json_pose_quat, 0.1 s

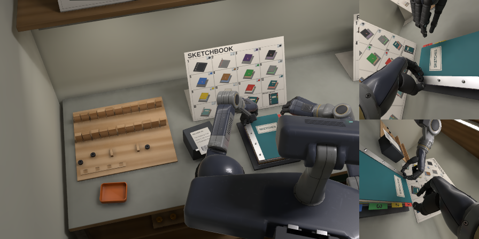R 658 27 97, 38 41 -83, 4 89 45, 9, tips 15 30 124, 15 64 126, 6 44 74, -10 40 66, -21 39 60. L 626 178 59, -1 1 -100, -83 56 1, 18, tips 16 -31 124, 24 -64 125, 6 -63 124, -10 -43 56, -22 -42 51. Base. Camera -494 141 1422, 61 18 -77, 23 -97 -4
{"right": {"position": [0.658, 0.027, 0.097], "rotation": [0.185, 0.063, 0.954, 0.226], "gripper": 0.009, "thumb": [0.015, 0.030, 0.124], "index": [0.015, 0.064, 0.126], "middle": [0.006, 0.044, 0.074], "ring": [-0.010, 0.040, 0.066], "little": [-0.021, 0.039, 0.060]}, "left": {"position": [0.626, 0.178, 0.059], "rotation": [0.002, 0.469, -0.883, -0.004], "gripper": 0.018, "thumb": [0.016, -0.031, 0.124], "index": [0.024, -0.064, 0.125], "middle": [0.006, -0.063, 0.124], "ring": [-0.010, -0.043, 0.056], "little": [-0.022, -0.042, 0.051]}, "base": [0.000, 0.000, 0.000]}

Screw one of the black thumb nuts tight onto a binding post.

{"right": {"position": [0.659, 0.027, 0.097], "index": [0.016, 0.064, 0.126]}, "left": {"position": [0.627, 0.177, 0.061], "rotation": [-0.001, 0.652, -0.758, -0.004], "gripper": 0.019, "thumb": [0.016, -0.030, 0.124], "middle": [0.006, -0.064, 0.124], "ring": [-0.011, -0.043, 0.056], "little": [-0.021, -0.041, 0.051]}}
